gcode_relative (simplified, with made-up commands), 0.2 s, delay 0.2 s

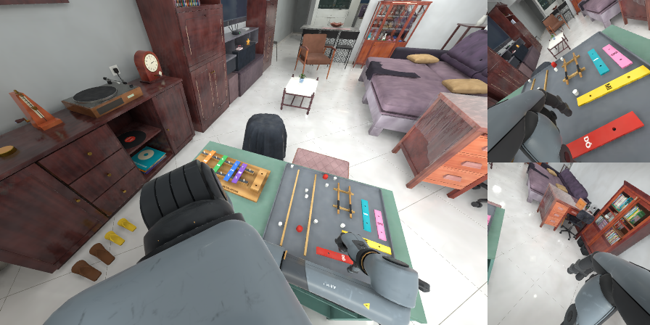R 336 -502 470, 0 0 -100, 100 0 0, 96, tips 17 -13 122, 29 106 123, 6 107 125, -18 107 121. L 480 50 58, -1 -1 -100, -58 -81 1, 53, tips 17 1 123, 28 -94 125, 6 -44 75, -13 -40 67. Base. Head 62 46. Camera 88 71 682, 33 61 -72, 88 -47 0

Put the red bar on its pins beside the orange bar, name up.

T2 G91 G1 X-0.9 Y-0.6 Z-2.6 A0.0 B0.0 C0.4 S24.3
T2 M100 (thumb) 0.1 -7.5 -3.6
T2 M100 (index) -0.8 7.6 -4.3
